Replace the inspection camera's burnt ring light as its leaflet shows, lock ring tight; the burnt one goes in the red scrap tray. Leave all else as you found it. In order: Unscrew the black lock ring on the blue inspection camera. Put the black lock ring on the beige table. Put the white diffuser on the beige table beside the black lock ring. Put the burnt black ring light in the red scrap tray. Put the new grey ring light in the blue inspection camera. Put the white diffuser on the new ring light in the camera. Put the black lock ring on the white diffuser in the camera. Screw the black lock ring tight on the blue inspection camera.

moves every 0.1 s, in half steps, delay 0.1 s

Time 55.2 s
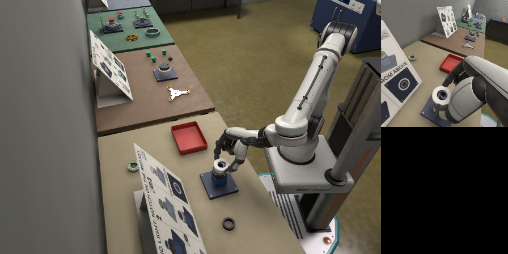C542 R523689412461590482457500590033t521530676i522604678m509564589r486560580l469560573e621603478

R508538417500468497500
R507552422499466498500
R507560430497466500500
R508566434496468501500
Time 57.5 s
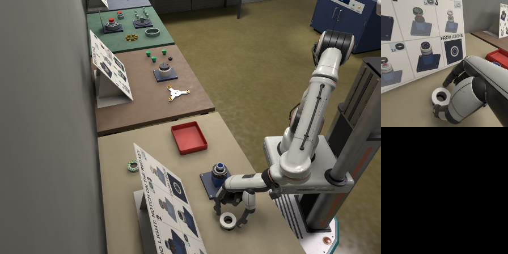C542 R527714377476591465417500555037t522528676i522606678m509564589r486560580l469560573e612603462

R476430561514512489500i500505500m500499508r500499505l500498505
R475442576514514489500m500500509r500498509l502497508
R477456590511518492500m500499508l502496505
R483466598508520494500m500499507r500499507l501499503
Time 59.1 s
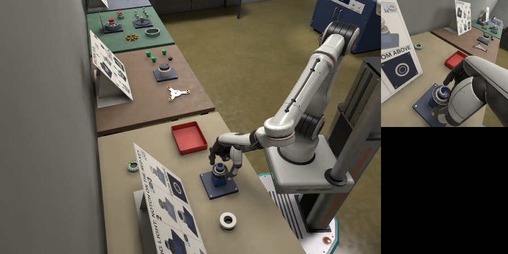C542 R522702418474595481442500582045t522521676i522612678m509562605r486557594l470555584e623603479

Rt500506500i500494500
Rt500512500i500489500
Rt500512500i500488500
Rt500503500i500497499m500500499r500500499
Rt500503499i501495498m500500496r500501497l500501497
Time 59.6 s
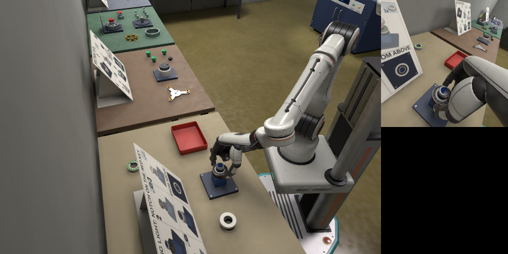C542 R522702418474595481442500582033t522530677i521605679m509562605r486557594l470555584e623603479

Rt500507499i501490498m500499495r500500496l501500496
Rt500508499m500500495r500500496l501501496
Rt501509499i501489499m500500495r500500496l501501496
R501494502t501510498i501488498m500500496r499500496l501501496
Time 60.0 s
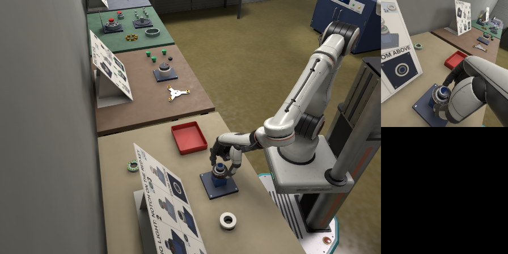C542 R522702418474595481442500582032t522530676i522604678m509562600r486557590l470556580e623603479

R501488502m500500496r499500496
R500478500m500500496r500501496l500501497
R500468500m500500496r500501496l500501497
R501462502m500500496r500501496l500501497
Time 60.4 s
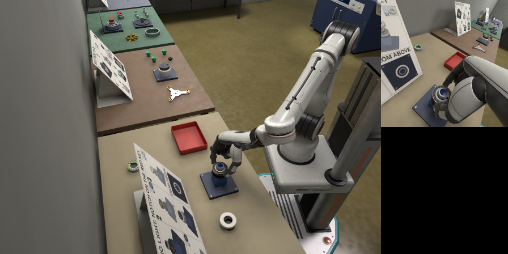C542 R522699418474595481442500582031t522530676i521604678m509562594r486557585l470557576e624604480

R501460502m500501496r499501497l500501497
R500466500
R500476500t499510498m500502498r500502498l500501498
R500488503
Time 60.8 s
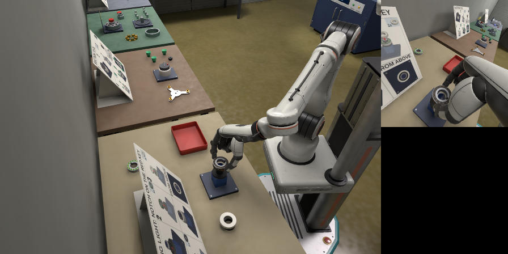C542 R522691418474595481442500582032t522530676i521603678m509563590r486559581l469559573e626604482

hold
Rt501511499r499502499
R500498500
hold
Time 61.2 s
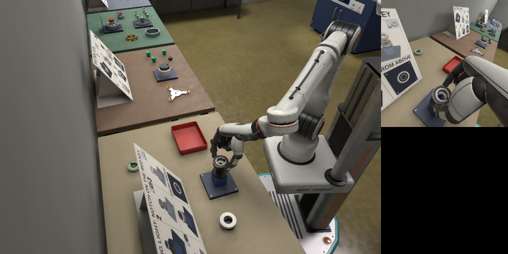C542 R522690418474595481442500582033t521530676i522603678m509564589r486560579l469559572e626604482

R497496510498502501500
R490490523498502504500
R476492545494504509500
R464500569492510513500
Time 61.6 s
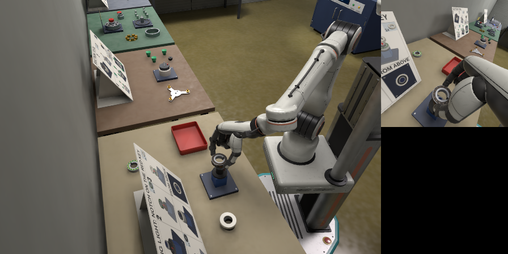C542 R520689421471594480443500582033t522530677i522603678m509564589r486561579l469559572e627604483

R457512582489512516500
R453524588492514516500
R453532588495514514500
R455536584496514511500
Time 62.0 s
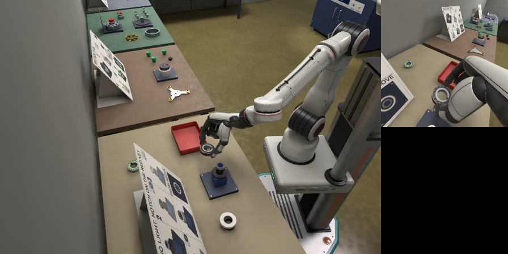C542 R509693438461589476450501587033t522530677i521603678m509564589r486561579l469559572e635606484

R456536585499514506500
R456536588501514502500
R458534587504514499500
R458530587506514495500
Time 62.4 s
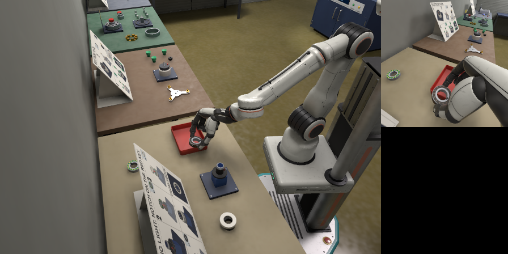C542 R499700457457588478458502591033t522530677i521603678m509564589r486561579l469559572e634605478

R456528588509514488500
R457524590510514483500
R467518570508512484500
R480512543508508487500
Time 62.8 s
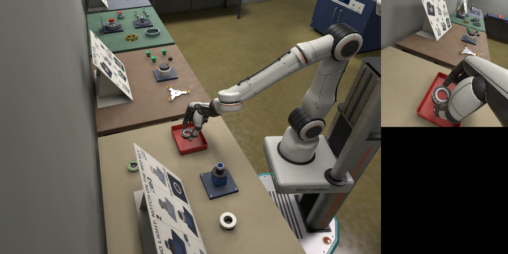C542 R489707477466593486467502594033t522530677i521603678m509564589r486561579l469559572e618603471

R490506517507506492500
hold
hold
hold
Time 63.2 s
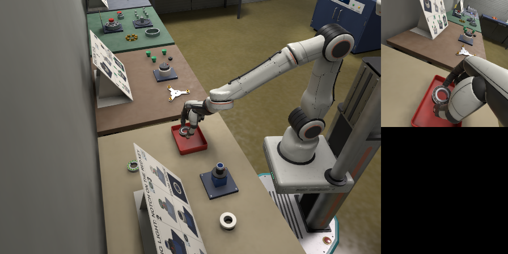C542 R488708479469594490469500595033t522530677i521603678m509564589r486561579l469559572e614603470

R501510502
R502522503
R502538503
R504548502
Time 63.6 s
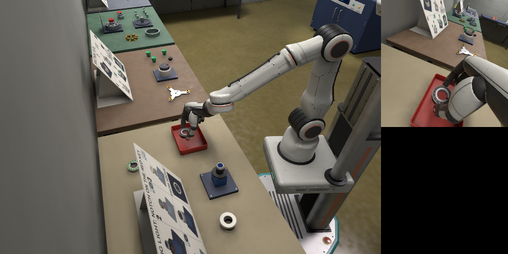C542 R488711480469594490469500595033t522530677i521603678m509564589r486561579l469559572e613603470

R503542500
R503532500
R501518502
R501508502
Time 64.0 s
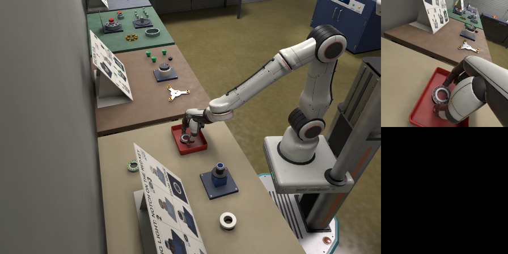C542 R488720480469594490469500595033t522530677i521603678m509564589r486561579l469559572e608603469

hold
R500506500
R500506500
hold
Rt500508498i501492499
Rt500503500i500497500
R500504500t500499500i500501500
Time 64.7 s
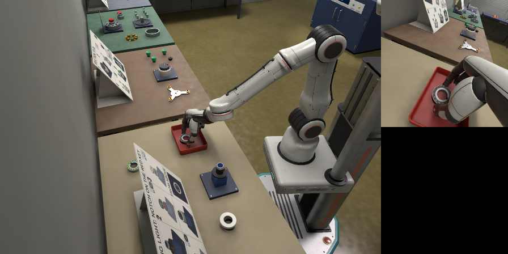C542 R488720480469594489469500595033t522530676i521604678m509564589r486561579l469559572e608603469

R500502500t500499500i500502500
R500498500t500498500i500502500
R499484498502494499500t500497500i500502500
R493466498502486496500t500492500i500505500m500499502r500499502l500499502
R477446490502472493500t500494500i500505500m500499508
